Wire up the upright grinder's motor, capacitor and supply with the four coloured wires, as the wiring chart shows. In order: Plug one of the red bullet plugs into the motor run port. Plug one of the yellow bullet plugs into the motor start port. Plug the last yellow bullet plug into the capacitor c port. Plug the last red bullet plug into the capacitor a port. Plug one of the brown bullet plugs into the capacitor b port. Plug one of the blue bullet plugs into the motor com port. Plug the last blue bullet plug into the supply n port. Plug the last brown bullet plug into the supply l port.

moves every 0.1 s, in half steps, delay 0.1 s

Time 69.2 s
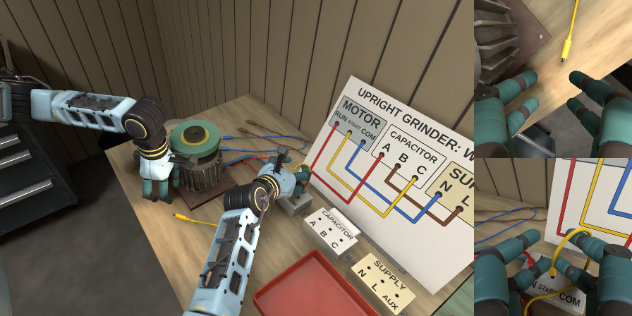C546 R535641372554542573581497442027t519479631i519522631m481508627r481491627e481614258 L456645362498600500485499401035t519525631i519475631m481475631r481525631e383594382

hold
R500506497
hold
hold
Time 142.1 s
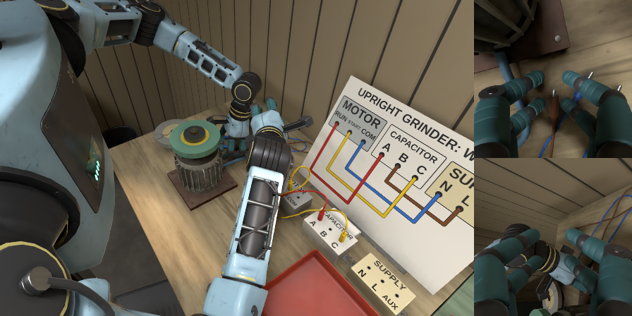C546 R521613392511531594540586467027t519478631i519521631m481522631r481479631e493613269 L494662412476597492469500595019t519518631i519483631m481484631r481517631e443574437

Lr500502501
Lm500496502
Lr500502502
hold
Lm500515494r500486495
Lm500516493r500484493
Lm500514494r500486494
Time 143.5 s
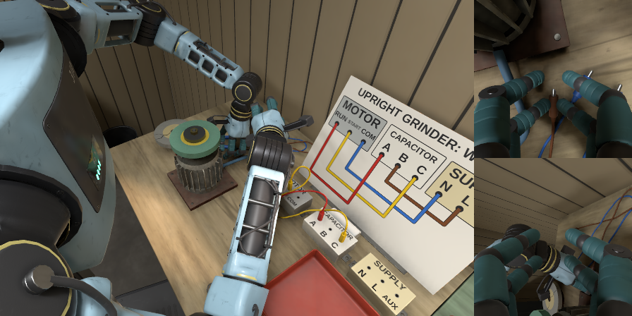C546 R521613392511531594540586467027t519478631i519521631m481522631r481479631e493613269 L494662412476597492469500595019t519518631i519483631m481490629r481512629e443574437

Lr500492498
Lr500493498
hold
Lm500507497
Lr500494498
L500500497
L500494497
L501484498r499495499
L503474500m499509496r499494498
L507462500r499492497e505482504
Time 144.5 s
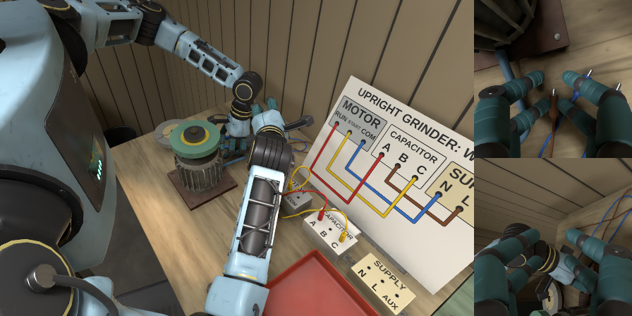C546 R521614392511531594540586467027t519478631i519521631m481522631r481479631e493613269 L495660412476597492469500595019t519518631i519483631m481490629r481513630e443573438

L510458500m499509496
L510468500m499510496r499491496
L506482499r499490496
hold
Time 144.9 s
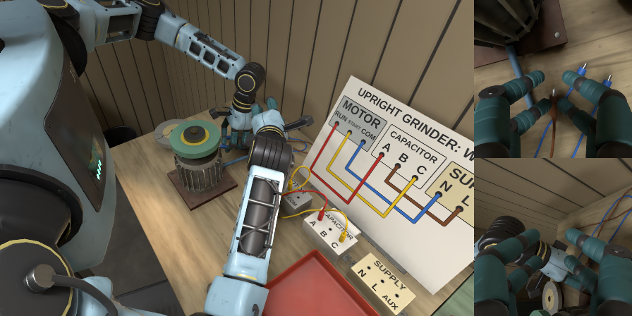C546 R521613392511531594540586467027t519478631i519521631m481522631r481479631e492613269 L496655412475597492469500595019t519518631i519483631m481491629r481513630e443571438

hold
hold
hold
hold
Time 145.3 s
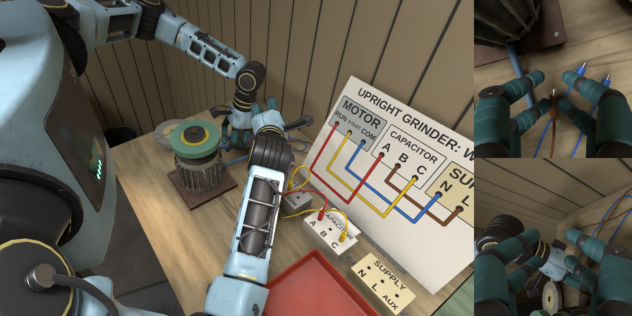C546 R521613392511531594540586467027t519478631i519521631m481522631r481479631e492613269 L496655412475597492469500595019t519518631i519483631m481491629r481513630e443571438

hold
L500500517500514500500
L502500541500528497500
L504500570500552497500
L505502585501570496500
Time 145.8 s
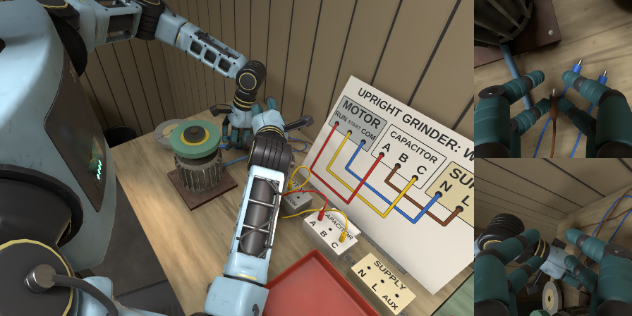C546 R521613392511531594540586467027t519478631i519521631m481522631r481479631e492613269 L497655416475597494478500598019t519518631i519483631m481491629r481513630e443570438

L506506595501586498500
L504512597503590500500
L503516588503578502500
L503522574503560502500
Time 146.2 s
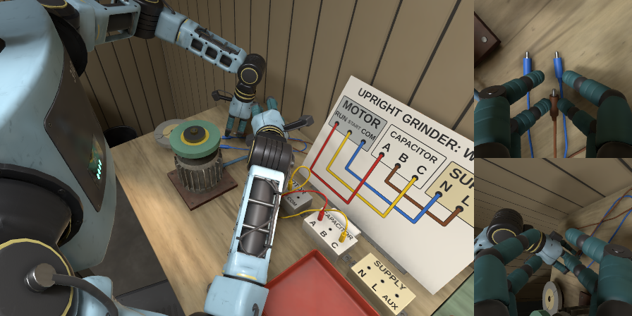C546 R521613392511531594540586467027t519478631i519521631m481522631r481479631e492613269 L498657433476597505525501597019t519518631i519483631m481491629r481513630e442570439

L503526554503536502500
L502526536
L500518517e511502495
hold
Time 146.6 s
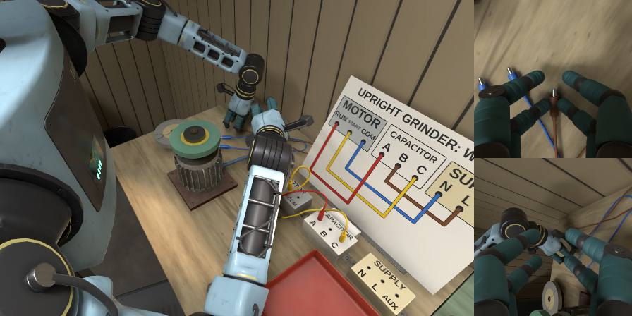C546 R521613392511531594540586467027t519478631i519521631m481522631r481479631e492613269 L498661442476596511545501589019t519518631i519483631m481491629r481513630e444571438

hold
hold
hold
Lm500505498r500495498
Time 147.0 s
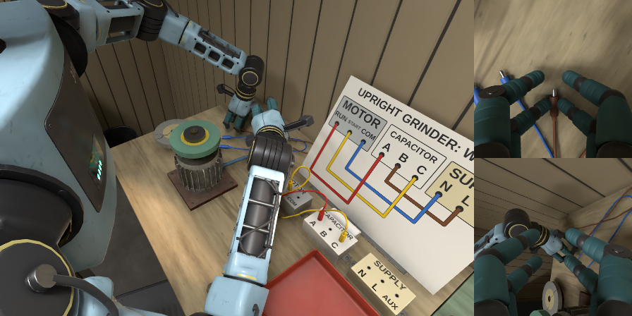C546 R521613392511531594540586467027t519478631i519521631m481522631r481479631e493614269 L498662443477597512545500589019t519518631i519483631m481491629r481513630e444571438

Lm500501500r500501500
L502490497t500501500i500498500m500498500r500502500
L504478495498500499500
L514464491496500492500
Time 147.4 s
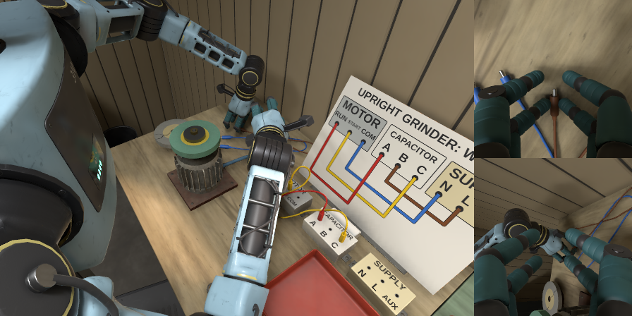C546 R521613392511531594540586467027t519478631i519521631m481522631r481479631e493614269 L499661443477597512545500589021t519518631i519482631m481489629r481515630e444570438

L522456486493500485500m500495501r500502500
L529456484489500477500m500494501r500503501
L531464481485500472500m500494501r500503501
L527476483487500473500m500495501r500503501
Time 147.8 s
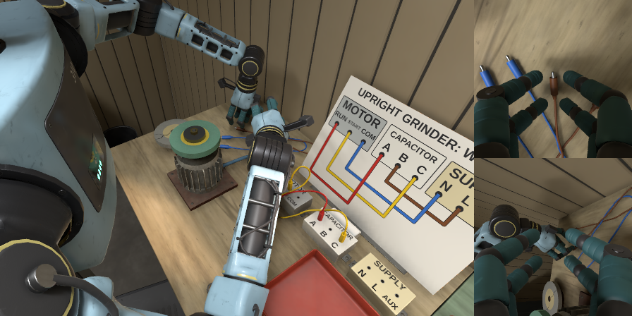C546 R521613392511531594540586467027t519478631i519521631m481522631r481479631e493614269 L503654440488599506545500589022t519519631i519481631m481484630r481517630e440568440

L523484485489500477500m500497501
L515492489
hold
hold
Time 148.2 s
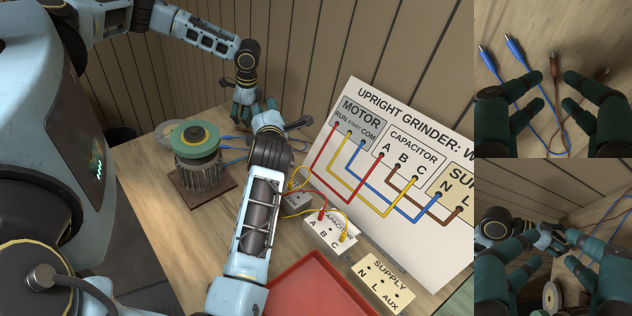C546 R521613392511531594540586467027t519478631i519521631m481522631r481479631e493614269 L507652439497600502545500589022t519519631i519481631m481482631r481519631e438567441

L500498497498500499500
hold
hold
hold
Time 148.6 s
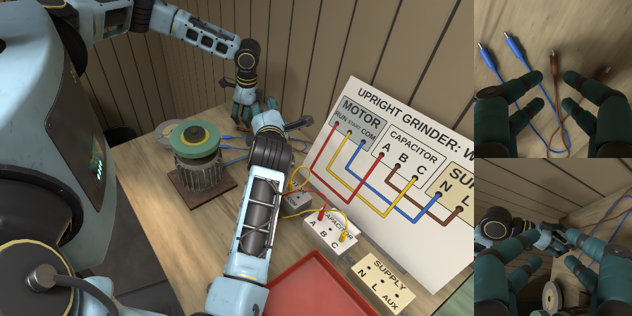C546 R521613392511531594540586467027t519478631i519521631m481522631r481479631e493614269 L507652439498600501545500589022t519519631i519481631m481482631r481519631e438567441

Li500501500m500509500r500491500
hold
Lm500510499r500490499
Lm500507499r500493499
hold
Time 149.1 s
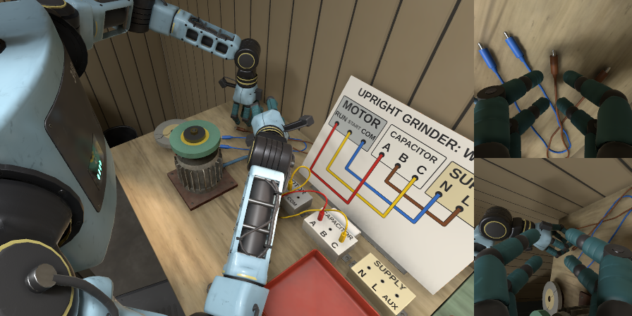C546 R521613392511531594540586467027t519478631i519521631m481522631r481479631e493614269 L507652439498600501545500589021t519519631i519482631m481491631r481510631e438567441

hold
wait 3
L498508499500496500500
L499518502500492500500
L499534502500488500500
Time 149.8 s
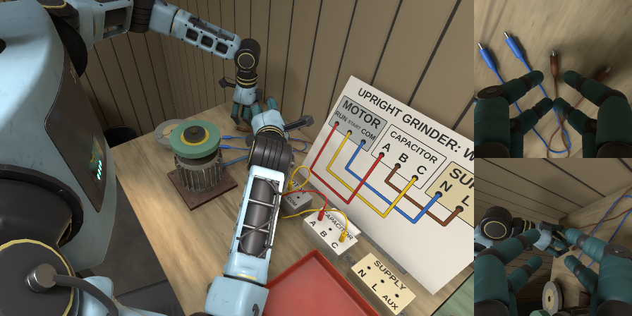C546 R521613392511531594540586467027t519478631i519521631m481522631r481479631e493614269 L507653439498600501544500590021t519519631i519482631m481493630r481507630e438568440

L500542503500490500500
L499542502500492500500
L500536500501496498500
L498526499
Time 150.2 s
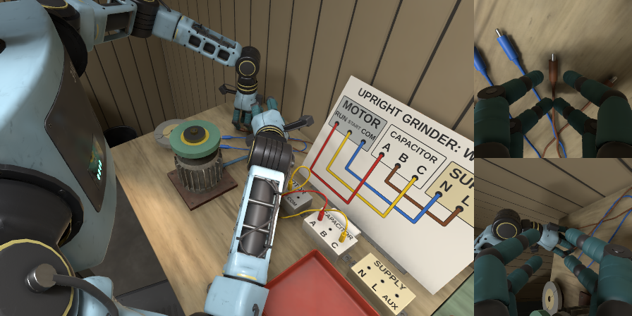C546 R521614392511531594540586467027t519478631i519521631m481522631r481479631e493614269 L507660439497600500539501592021t519519631i519482631m481493630r481507631e440571439

L500518497
hold
hold
hold
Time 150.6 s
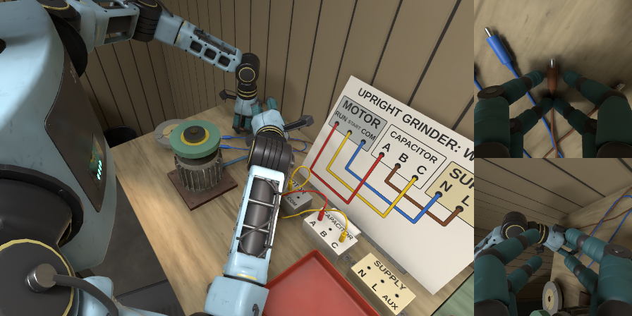C546 R521613392511531594540586467027t519478631i519521631m481522631r481479631e493614269 L507663439498600501539500592021t519519631i519482631m481493630r481507630e441572439

Lt500498500i500503500r500500501
Lt500481497i500516494
Lt500479494i500516494r500498499
L498500499t500481494i500516493r500497498
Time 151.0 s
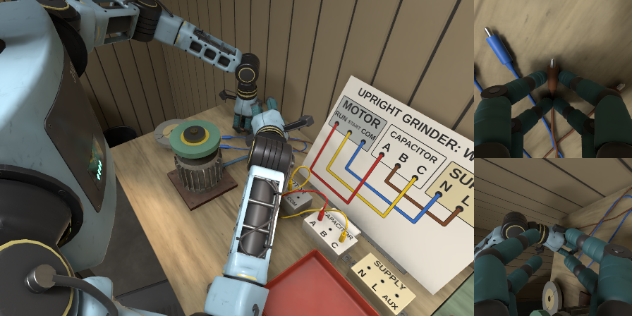C546 R521613392511531594540586467027t519478631i519521631m481522631r481479631e493614269 L507663439498600501539500592006t519509630i519487630m481493630r481507631e441572439

Lt499476487r500497497
Lt499475484r500499499
Li500519492
Lt500483488i500524489
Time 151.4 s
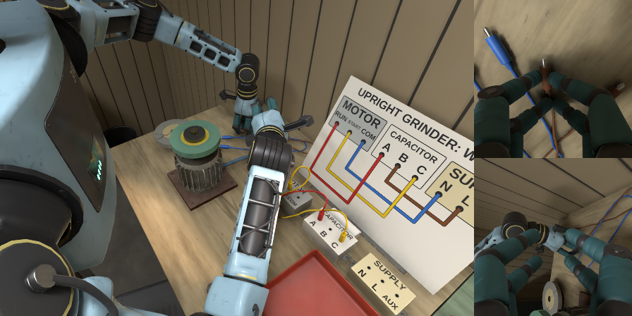C546 R521613392511531594540586467027t519478631i519521631m481522631r481479631e493614269 L507663439498600501539500592002t518498625i519480632m481492631r481507630e441572439

Lt500489492i500527488
hold
hold
Lt500516507i500510498
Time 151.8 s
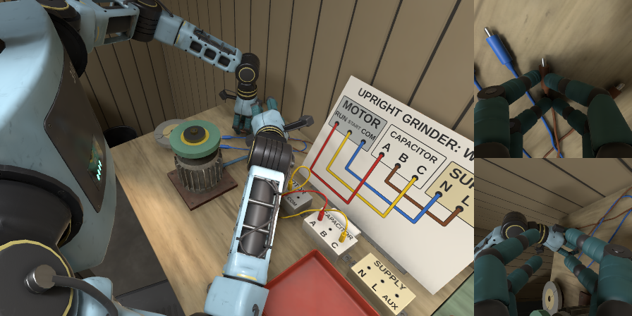C546 R521613392511531594540586467027t519478631i519521631m481522631r481479631e493614269 L507663439498600501539500592002t518498625i519480632m481491631r481506630e441572439

Lt500526508
Lt500530509
Lt500529504i500506499
Lt500514501
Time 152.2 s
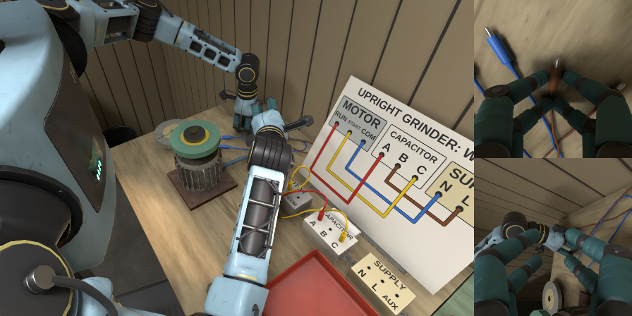C546 R521613392511531594540586467027t519478631i519521631m481522631r481479631e493614269 L507663439498600501539500592020t518526634i519489630m481493630r481507630e441572439

Lt500503499
Lt500490498i500501500
hold
hold
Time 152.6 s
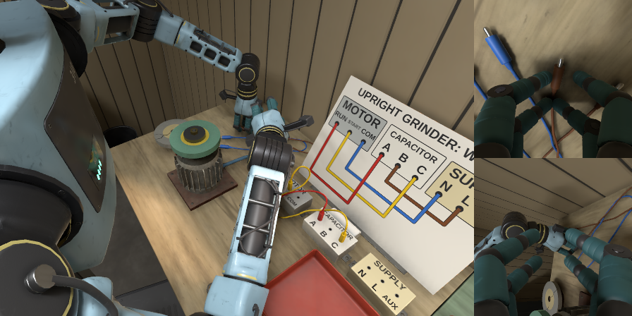C546 R521614392511531594540586467027t519478631i519521631m481522631r481479631e493614269 L507663440498600501539500592018t518526632i519492630m481492631r481507630e441572439

Lt500496499
Lt500497499
Lt500497499
Lt500497498r500499500
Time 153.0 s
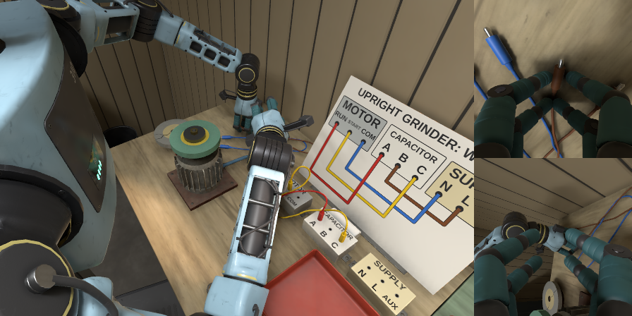C546 R521613392511531594540586467027t519478631i519521631m481522631r481479631e493614269 L507663439498600501539500592014t518521631i519492630m481493630r481507630e441572439

Lt500498499m500502499
Lt501485499m500500501
Lt501484499m500502500r500499500
Lt501484498m500502499
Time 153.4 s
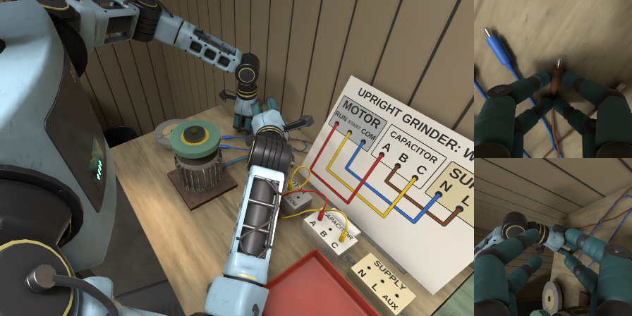C546 R521613392511531594540586467027t519478631i519521631m481522631r481479631e493614269 L507663439498600501539500592008t519512631i519488631m481493631r481507630e441572439

Lt500482495m500503498
Lt500482494
Lt500485494i500509497m500501499
Lt500488495i500513496m500501500
